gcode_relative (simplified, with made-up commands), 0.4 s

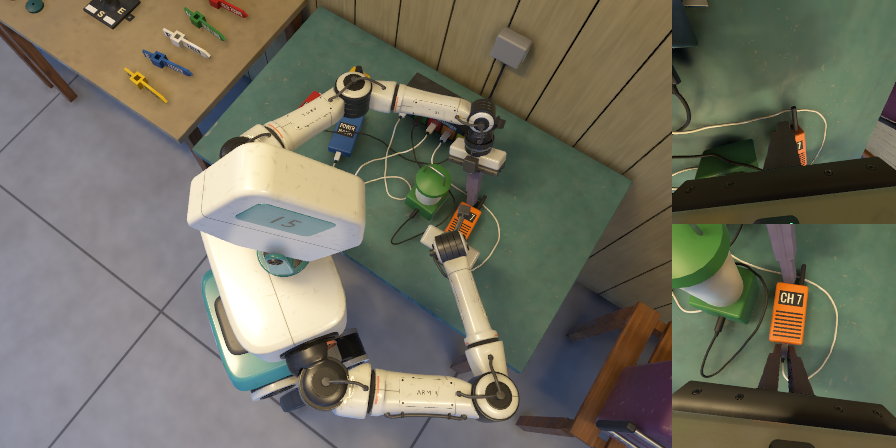R 461 -27 811, 27 21 -94, 60 -80 0, 13. L 574 69 810, -9 -43 -90, 57 -76 31, 0. Base. Camera 80 -297 2095, 10 32 -94, 93 -37 -3

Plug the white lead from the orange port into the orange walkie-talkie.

T1 G91 G1 X0.3 Y0.0 Z0.1 A-0.2 B0.0 C0.0 S24.8
